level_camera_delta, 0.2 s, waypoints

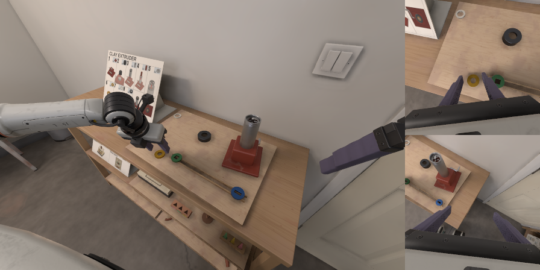R 292 220 157, 7 92 38, 98 0 -18, 128. L -167 417 405, 8 91 41, 98 0 -19, 57. Base. Head 21 41. Camera 461, 0 65 76, 100 0 0

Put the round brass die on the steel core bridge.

L500511500500500500500 B500500500 E500500
